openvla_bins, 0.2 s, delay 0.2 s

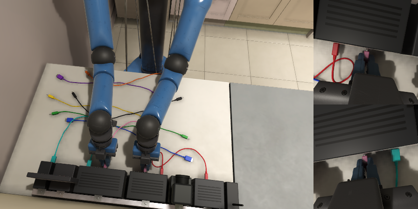R -200 224 822, -7 76 65, -99 -11 1, 10. L -44 239 820, -7 75 66, -99 -11 1, 10. Base. Camera 888, 3 -41 -91

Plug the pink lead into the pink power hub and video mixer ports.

127 134 125 128 128 128 0 128 134 125 128 128 128 0 127 128 128
